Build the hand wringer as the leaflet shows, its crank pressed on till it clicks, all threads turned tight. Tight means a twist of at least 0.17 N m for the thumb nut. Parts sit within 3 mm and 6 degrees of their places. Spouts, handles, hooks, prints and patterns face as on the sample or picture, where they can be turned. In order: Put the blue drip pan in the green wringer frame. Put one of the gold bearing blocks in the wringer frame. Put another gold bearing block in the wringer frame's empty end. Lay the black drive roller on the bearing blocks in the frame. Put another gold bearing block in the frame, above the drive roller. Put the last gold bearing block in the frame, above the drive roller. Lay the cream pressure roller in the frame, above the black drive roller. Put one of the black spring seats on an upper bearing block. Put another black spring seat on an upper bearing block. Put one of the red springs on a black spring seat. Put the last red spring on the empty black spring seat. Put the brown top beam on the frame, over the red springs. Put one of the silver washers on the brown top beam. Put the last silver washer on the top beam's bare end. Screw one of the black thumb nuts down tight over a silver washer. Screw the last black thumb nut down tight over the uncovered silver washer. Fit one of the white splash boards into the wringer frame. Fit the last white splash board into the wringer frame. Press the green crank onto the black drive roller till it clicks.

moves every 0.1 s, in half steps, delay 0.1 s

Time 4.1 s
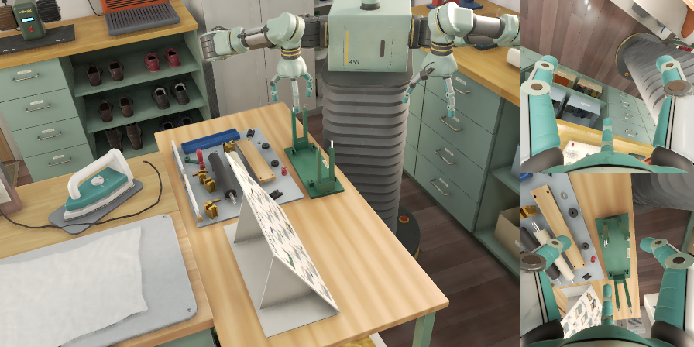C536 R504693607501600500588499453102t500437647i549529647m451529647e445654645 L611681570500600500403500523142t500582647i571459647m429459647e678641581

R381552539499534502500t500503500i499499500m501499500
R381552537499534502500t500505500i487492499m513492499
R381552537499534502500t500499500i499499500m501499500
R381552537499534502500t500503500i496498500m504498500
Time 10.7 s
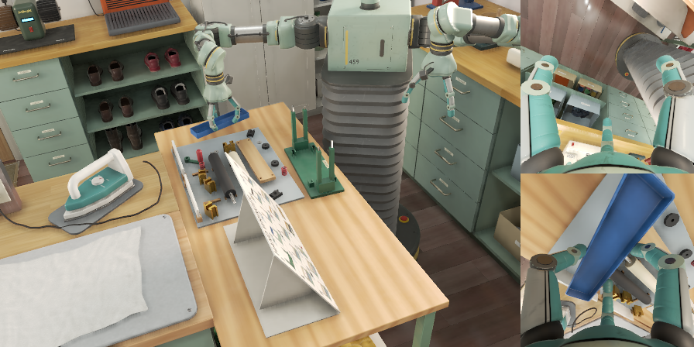C536 R451711619500600499561500421072t500459647i538523647m462523647e436662686 L611681570500600500403500523142t500582647i571459647m429459647e678640581

R611444446500464500500
R611446446500464500500
R611444446500464500500
R611446446500464500500
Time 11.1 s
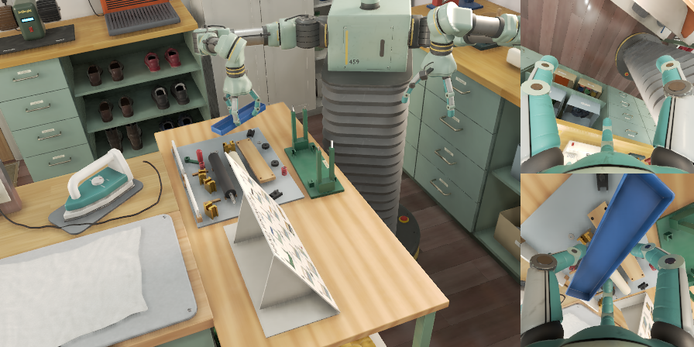C536 R469702609499600499577500436072t500459647i538523647m462523647e438660667 L611681570500600500403500523142t500582647i571459647m429459647e678640581

R611444446500464500500
R609446446500464500500
R609444446500464500500
R609444446500464500500
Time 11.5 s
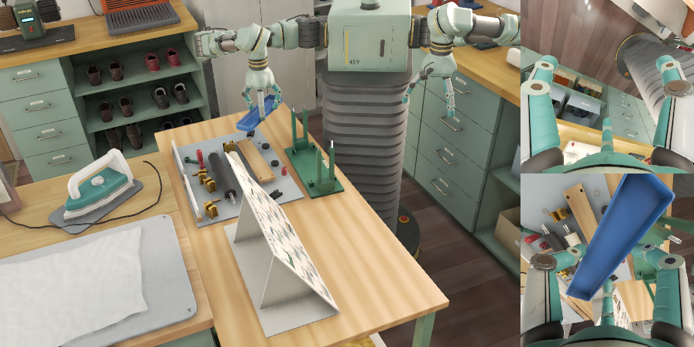C536 R488693599499600500589500454072t500459647i538523647m462523647e444654646 L611681570500600500403500523142t500582647i571459647m429459647e678640581

R611446446500466500500
R611452444499466498500
R611466444499464498500
R604500448499464498500
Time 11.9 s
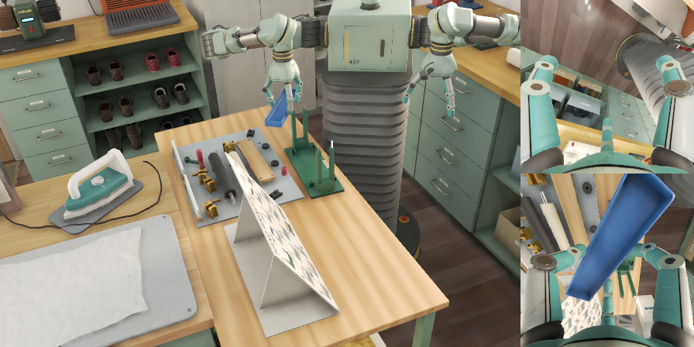C536 R507684589500600500596500474072t500459647i538523647m462523647e456647628 L611681570500600500403500523142t500582647i571459647m429459647e678640581

R594540456500464500500
R565582469500464500500
R538610484500464500500
R514624496498464499500
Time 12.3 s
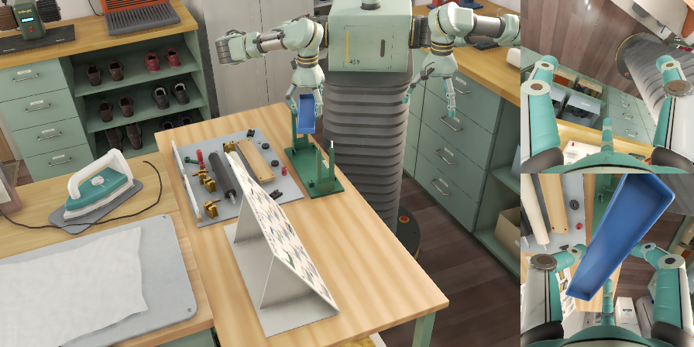C536 R523692581500600500600500496072t500459647i538523647m462523647e465653617 L612681570500600500403500523142t500582647i571459647m429459647e678640581

R504626501498466499500
R499612504498470499500
R499594504500474500500
R499570504500480500500
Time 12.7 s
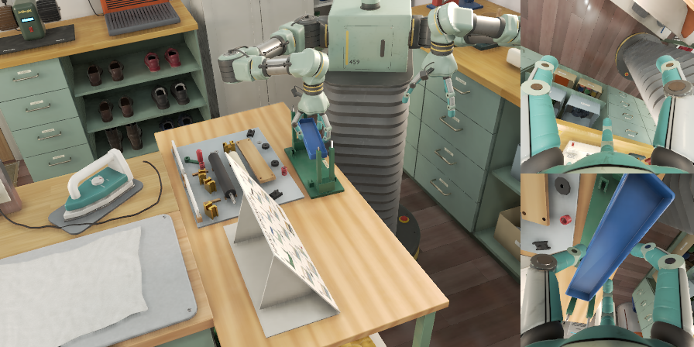C536 R524714581500600499599500515072t500459647i538523647m462523647e464666617 L611681570500600500403500523142t500582647i571459647m429459647e678640581

R499550502500486500500
R499530502500492500500
R499516502
R499506502498498499500
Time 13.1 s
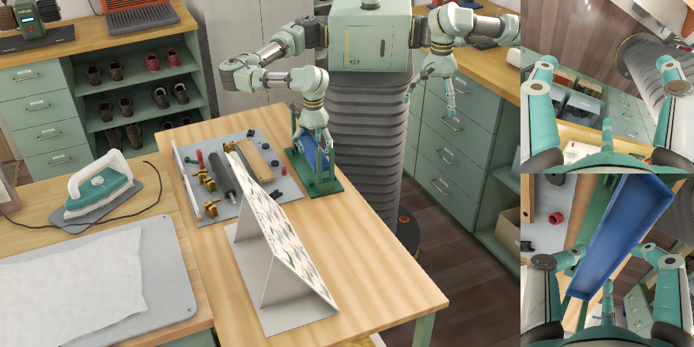C536 R523723581500600500597500524072t500459647i538523647m462523647e464670617 L611681570500600500403500523142t500582647i571459647m429459647e678640581

R501502502498498499500
hold
hold
R499496502
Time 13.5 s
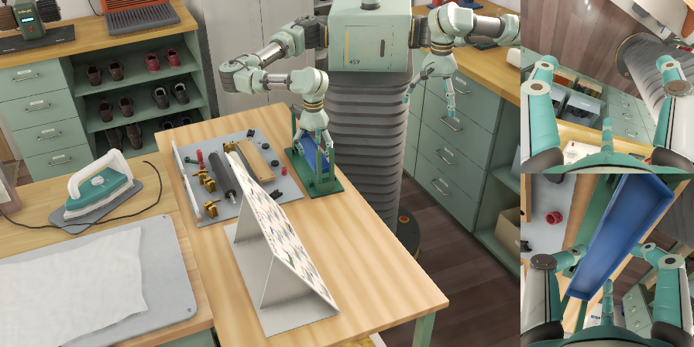C536 R524724581500600499597500525072t500459647i538523647m462523647e463670617 L611681570500600500403500523142t500582647i571459647m429459647e678640581

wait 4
R497498503
hold
hold
hold
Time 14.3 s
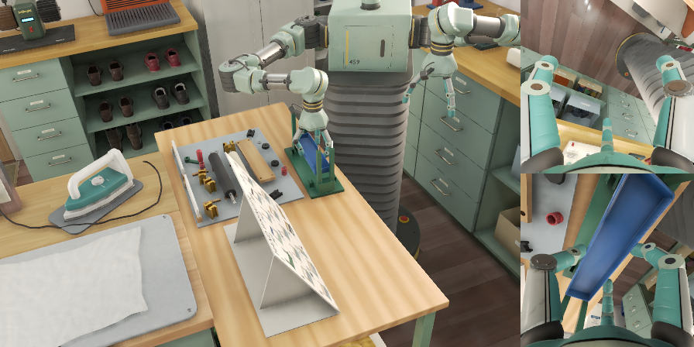C536 R523724581500600499597500525072t500459647i538523647m462523647e463670618 L611681570500600500403500523142t500582647i571459647m429459647e678640581

R498504506
R500510506
R500516506
R501520504
R499530504
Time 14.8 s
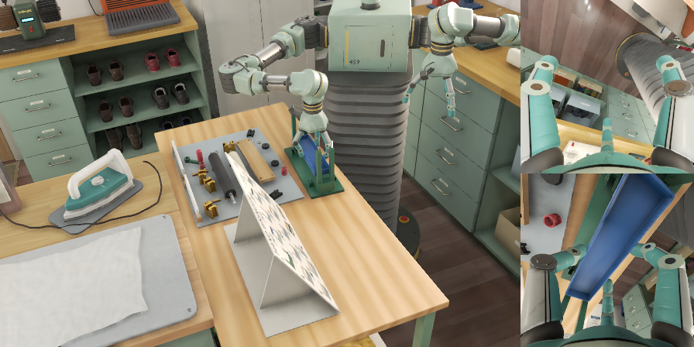C536 R523726581500600499597500525072t500459647i538523647m462523647e463672618 L611681570500600500403500523142t500582647i571459647m429459647e678640581

R499540504
R499544502
R499540502
R501528502
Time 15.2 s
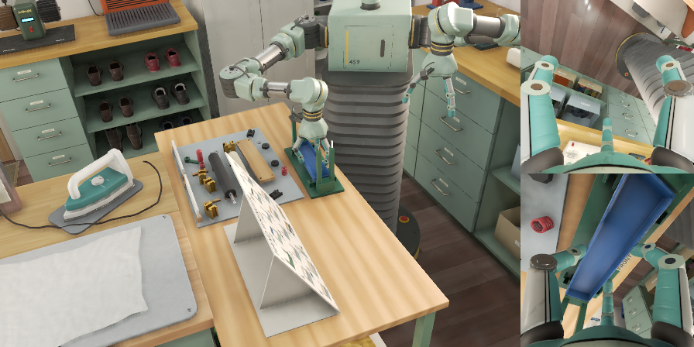C536 R523734582500600499597500525072t500459647i538523647m462523647e463677619 L611681570500600500403500523142t500582647i571459647m429459647e678640581

R499516502500500500500
hold
hold
hold
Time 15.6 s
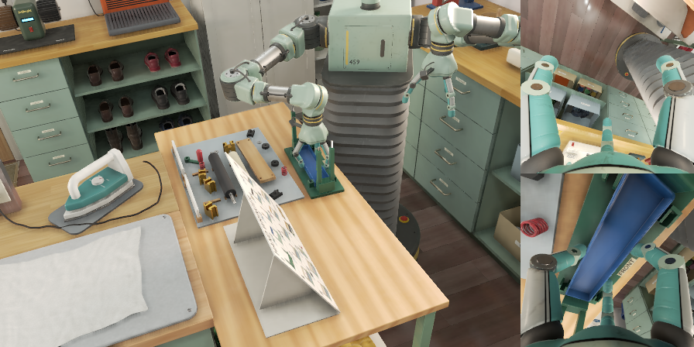C536 R523736581500600499597500525072t500459647i538523647m462523647e463678619 L611681570500600500403500523142t500582647i571459647m429459647e678640581

Rt500488500i507504500m493504500
hold
Rt500488500i507504500m493504500
Rt500490499i507504500m494504500
Rt500496499i504502500m497501500
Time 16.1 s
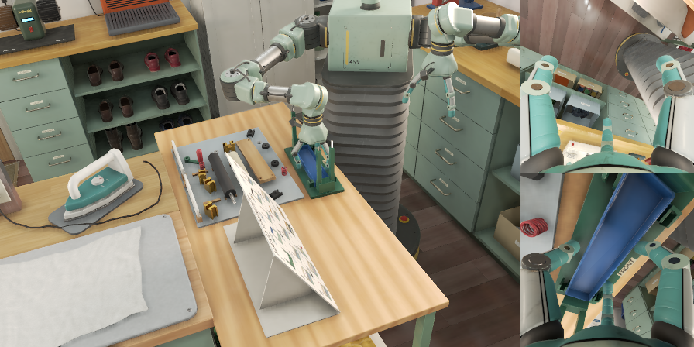C536 R523736581500600499597500525092t500445647i546527647m454527647e463678619 L611681570500600500403500523142t500582647i571459647m429459647e678640581

Rt500500499i502500500
Ri500499500
Rt500502500
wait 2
R505498504
R511498505
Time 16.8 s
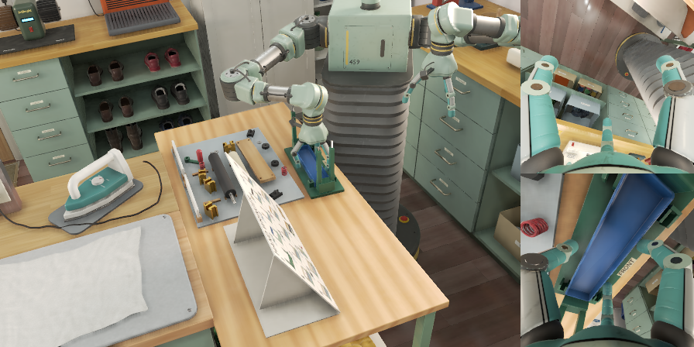C536 R523736581500600499597500525094t500445646i548528647m453528647e463678619 L611681570500600500403500523142t500582647i571459647m429459647e678640581

R515498506
R515498506
R511498505
R509498505
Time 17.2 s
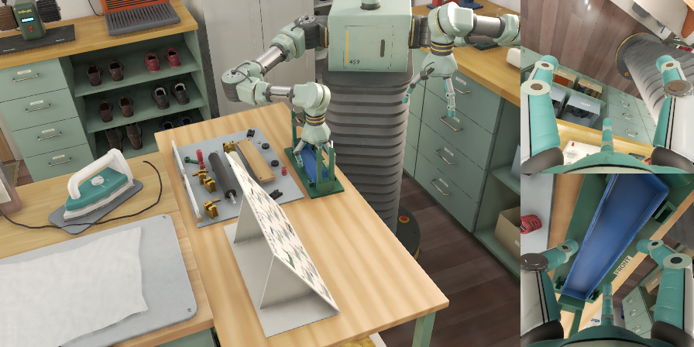C536 R525736582500600499597500525094t500445646i548528647m453528647e465679618 L611681570500600500403500523142t500582647i571459647m429459647e678640581

hold
R503498503
hold
hold
R496496501
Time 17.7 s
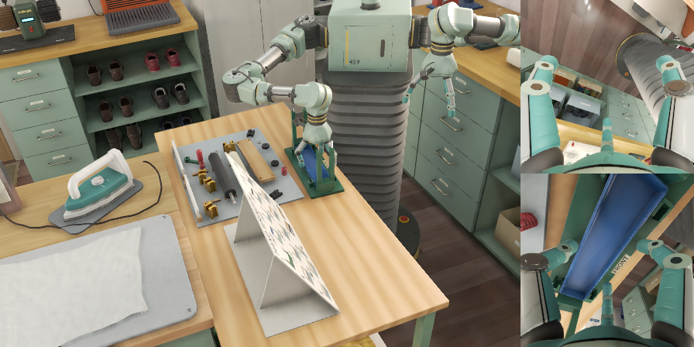C536 R526736582500600499597500525094t500445646i548528647m453528647e465679617 L611681570500600500403500523142t500582647i571459647m429459647e678640581

R492494500
R490494499
R491494502
hold
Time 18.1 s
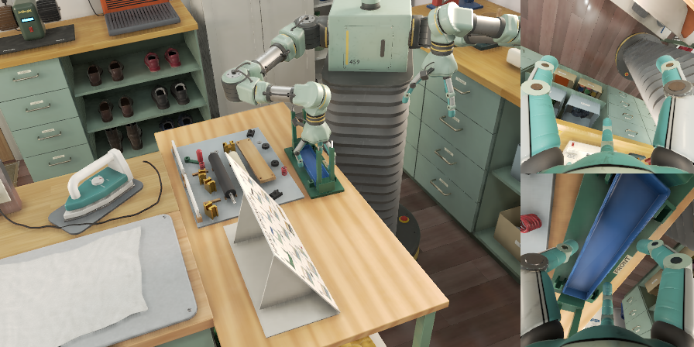C536 R525736582500600499597500525094t500445646i548528647m453528647e464678618 L611681570500600500403500523142t500582647i571459647m429459647e678640581

hold
hold
R499480502t500504500i497498500m503498500
R499458502t500511500i490494500m510494500
R500432500501508498500t500511500
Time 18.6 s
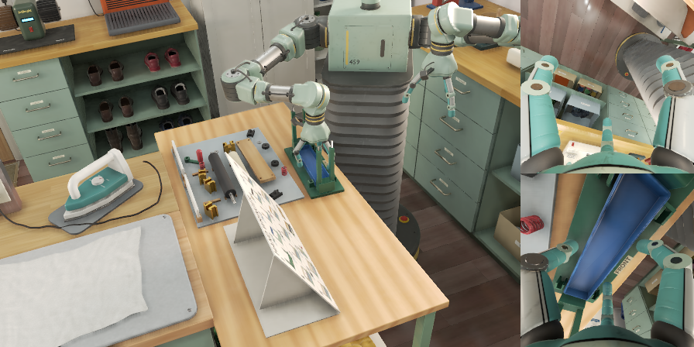C536 R525734582500600499597500525090t500447646i546527647m454527647e464677618 L611681570500600500403500523142t500582647i571459647m429459647e678640581

R499416502501518498500t500512500i490494500m510494500
R495402505501532496500t500512500i490494500m510494500
R487398509501540496500t500512500i489494500m511493500
R469402514502546494500t500507500i492496500m507496500
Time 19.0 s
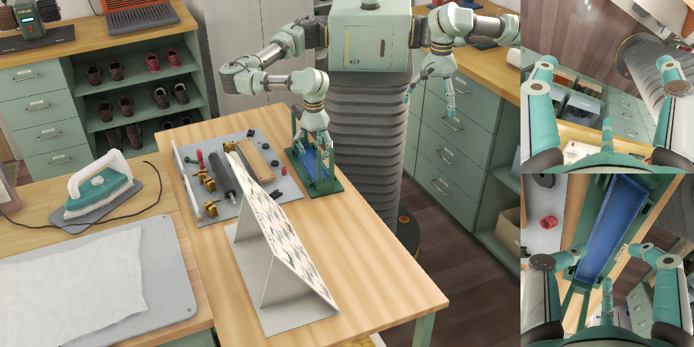C536 R524720582501600500599499513061t500463647i534520647m467520647e463669618 L611681570500600500403500523142t500582647i571459647m429459647e678640581

R450414523502546494500t500509498i488493496m512493496
R427440531502546494500t500503500i497498499m503498499
R412466538501546496500t500507498i490494497m510494497
R404494539503546497500t500516494i481489491m519489491
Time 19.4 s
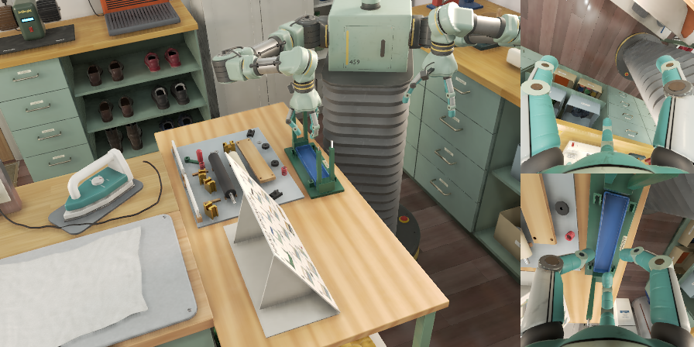C536 R515707586505600499599495485040t500472646i524514645m476514645e455664627 L612681570500600500403500523142t500582647i571459647m429459647e678640581

R401512541503546497500t500502500i497498500m503498500
R402522539504546495500t500494503i508504504m492504504
R402526539504546495500i513507506
R404526539504546495500m492505503
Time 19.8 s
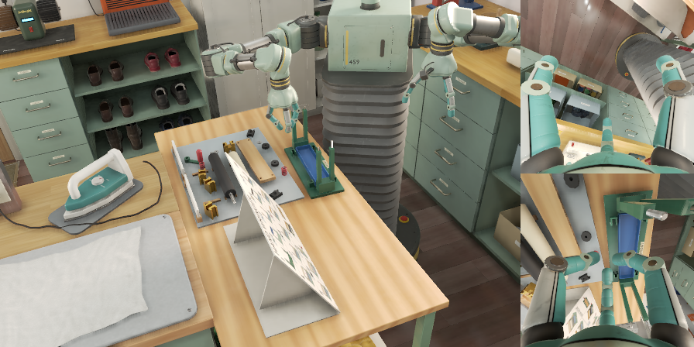C536 R498709592507600499591493458033t500474646i520512645m480511645e445667644 L611681570500600500403500523142t500582647i571459647m429459647e678640581

R404526539505546497500t500498500
R403526541505546497500m499501500
R404526539505546497500
R404526539505546495500
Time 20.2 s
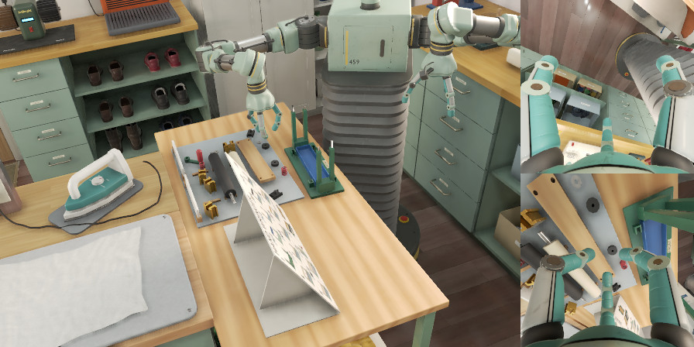C536 R481714599510599500575492435042t500471646i525514647m475514647e439669660 L611681570500600500403500523142t500582647i571459647m429459647e678640581

R406526540505546495500
R404524539505548495500
R406524538505546497500
R417522535505540497500
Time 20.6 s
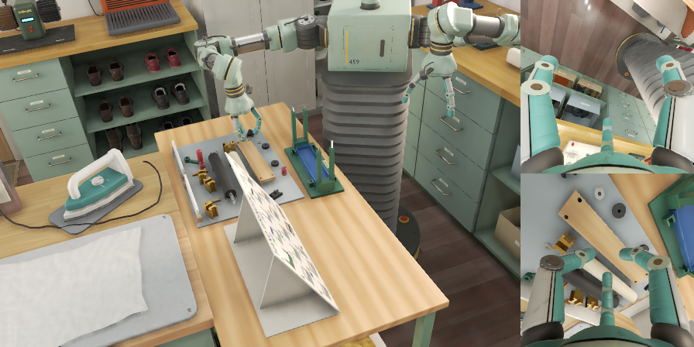C536 R464719605513599500553493416042t500471646i525514647m475514647e437669674 L611681570500600500403500523142t500582647i571459647m429459647e678640581

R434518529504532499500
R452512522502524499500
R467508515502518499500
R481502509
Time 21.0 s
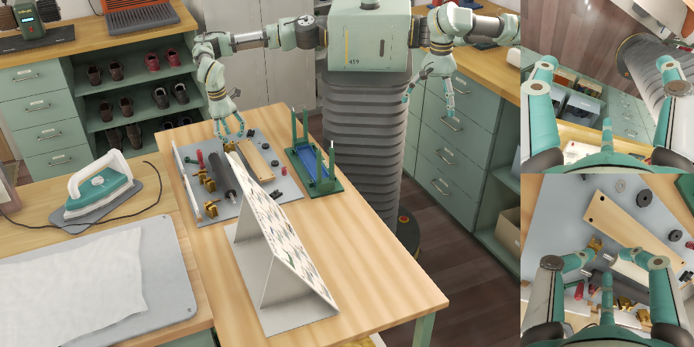C536 R452722610515599500536494407042t500471646i525514647m475514647e437669681 L611681570500600500403500523142t500582647i571459647m429459647e678640581

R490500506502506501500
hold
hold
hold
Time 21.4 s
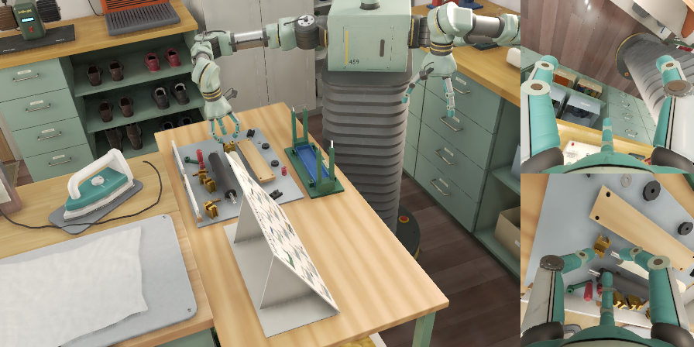C536 R450723611515599500533495406042t500471646i525514647m475514647e436669681 L611681570500600500403500523142t500582647i571459647m429459647e678640581

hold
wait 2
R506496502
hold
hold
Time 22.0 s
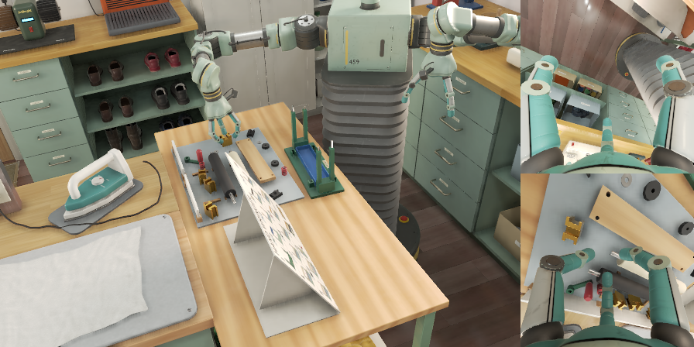C536 R450723611515599500533495406042t500471646i525514647m475514647e436669681 L611681570500600500403500523142t500582647i571459647m429459647e678640581

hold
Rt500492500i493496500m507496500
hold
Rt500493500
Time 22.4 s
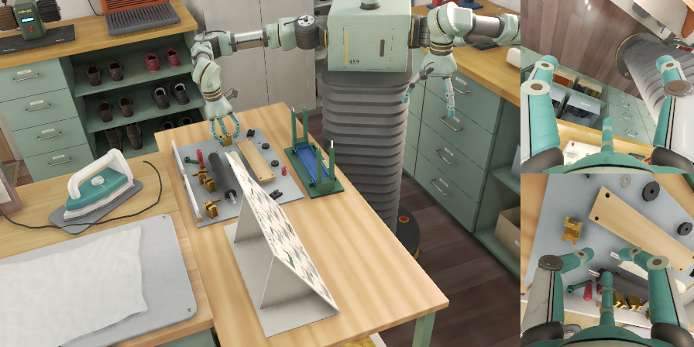C536 R450723611515599500533495406040t500465646i521512647m479512647e436669681 L611681570500600500403500523142t500582647i571459647m429459647e678640581

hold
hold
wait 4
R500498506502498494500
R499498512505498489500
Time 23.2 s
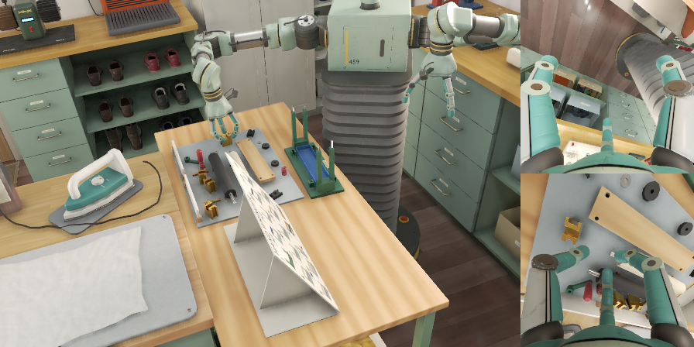C536 R450723611515599500533495406037t500462646i518510647m482511647e436669681 L611681570500600500403500523142t500582647i571459647m429459647e678640581

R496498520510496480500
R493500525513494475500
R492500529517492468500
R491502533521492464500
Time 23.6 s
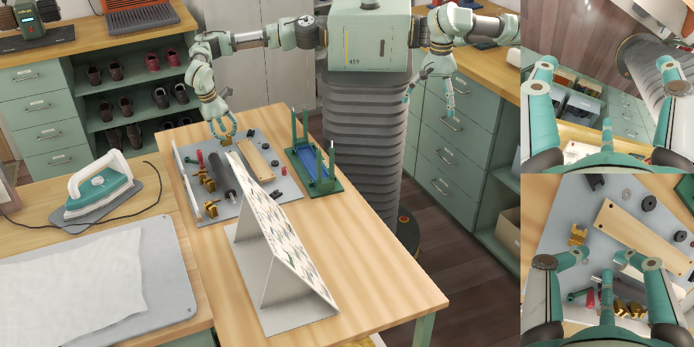C536 R449723615529595508535497407037t500462646i518510647m482511647e437669681 L611681570500600500403500523142t500582647i571459647m429459647e678640581

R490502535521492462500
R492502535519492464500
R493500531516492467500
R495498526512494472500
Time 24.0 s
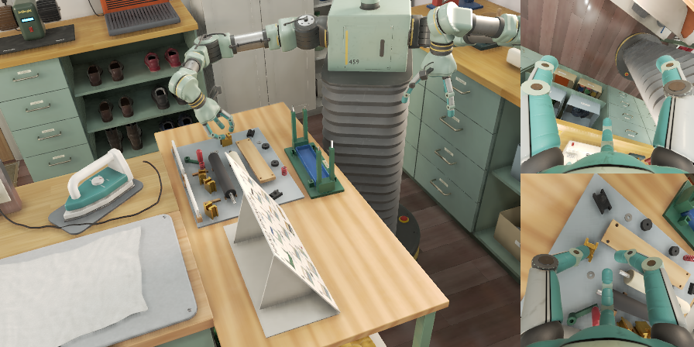C536 R448723621549585521540500408037t500462646i518510647m482511647e437670677 L611681570500600500403500523142t500582647i571459647m429459647e678640581

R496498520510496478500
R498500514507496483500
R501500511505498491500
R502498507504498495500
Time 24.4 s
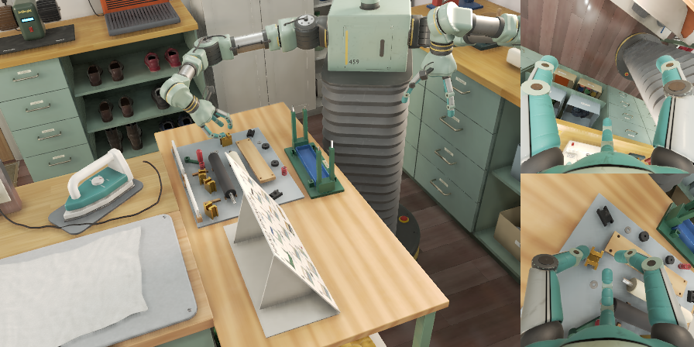C536 R447723623558577526542499409037t500462646i518510647m482511647e437671675 L611681570500600500403500523142t500582647i571459647m429459647e678640581

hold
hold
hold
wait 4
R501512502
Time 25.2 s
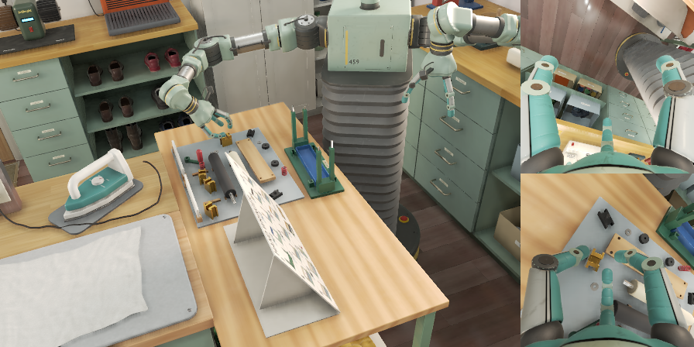C536 R447723624558577527542500409037t500462646i518510647m482511647e437671674 L611681570500600500403500523142t500582647i571459647m429459647e678640581

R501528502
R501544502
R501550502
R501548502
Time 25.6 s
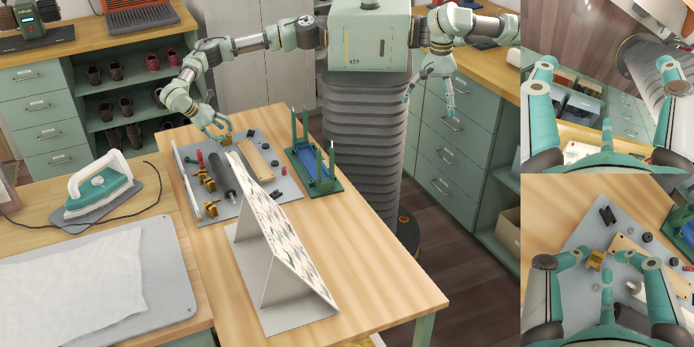C536 R447729624558577527542500409037t500462646i518510647m482511647e437673673 L611681570500600500403500523142t500582647i571459647m429459647e678640581

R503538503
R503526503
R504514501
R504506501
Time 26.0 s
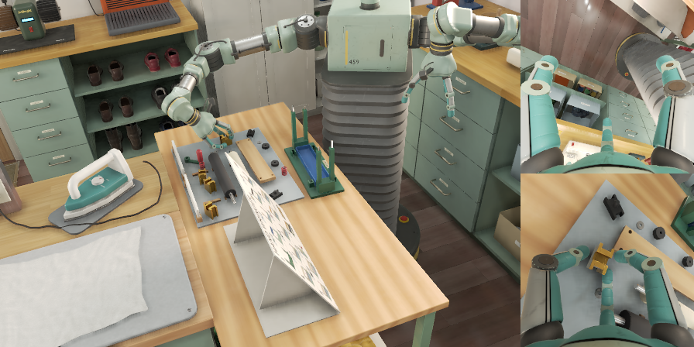C536 R447736624558577527542500409037t500462646i518510647m482511647e438676673 L611681570500600500403500523142t500582647i571459647m429459647e678640581

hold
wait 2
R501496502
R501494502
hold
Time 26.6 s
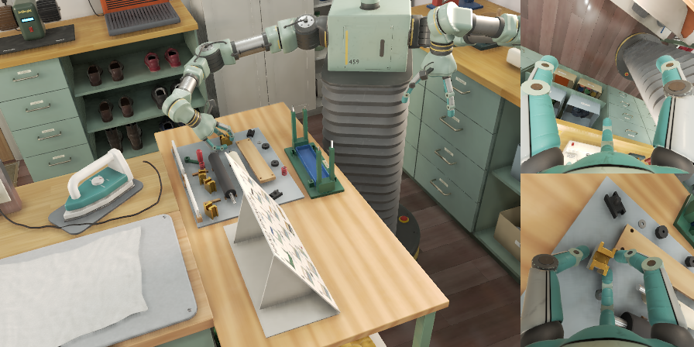C536 R447736624558577527542500409037t500462646i518510647m482510647e438676673 L611681570500600500403500523142t500582647i571459647m429459647e678640581

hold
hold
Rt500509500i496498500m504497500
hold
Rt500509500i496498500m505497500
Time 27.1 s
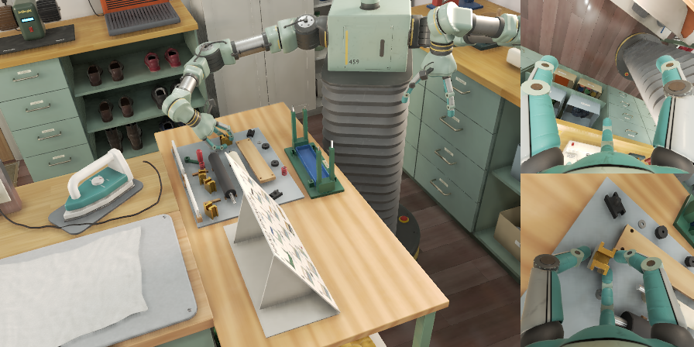C536 R447736624558577527542500409029t500469647i516509647m484509647e438676673 L611681570500600500403500523142t500582647i571459647m429459647e678640581

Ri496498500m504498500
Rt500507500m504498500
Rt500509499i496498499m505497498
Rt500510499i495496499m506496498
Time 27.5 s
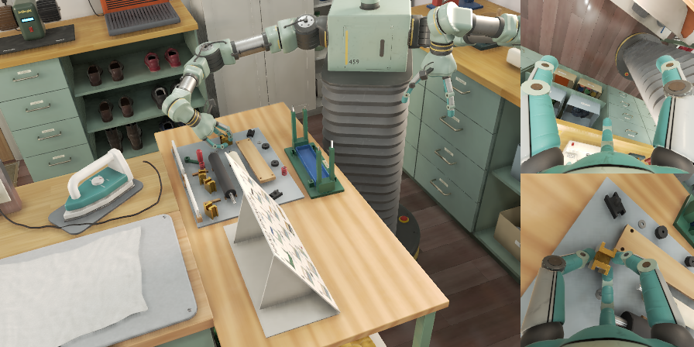C536 R447736624558577527542500409023t500473648i513509647m487509648e438676673 L611681570500600500403500523142t500582647i571459647m429459647e678640581

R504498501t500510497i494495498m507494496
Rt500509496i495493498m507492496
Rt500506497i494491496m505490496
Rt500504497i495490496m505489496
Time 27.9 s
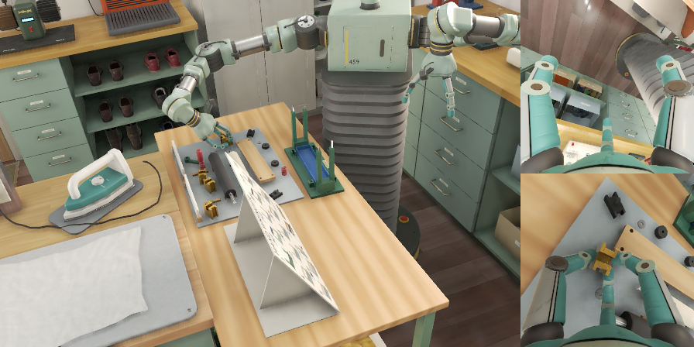C536 R447736624558577527542500409021t500473647i512508648m488509647e438676673 L611681570500600500403500523142t500582647i571459647m429459647e678640581

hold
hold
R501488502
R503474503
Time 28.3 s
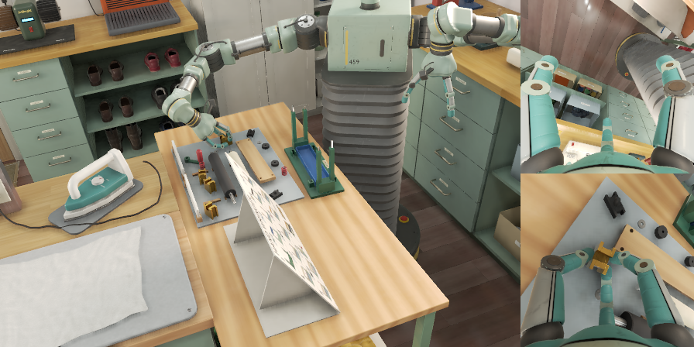C536 R447736624558577527542500409022t500470647i512505647m488505647e438676673 L611681570500600500403500523142t500582647i571459647m429459647e678640581

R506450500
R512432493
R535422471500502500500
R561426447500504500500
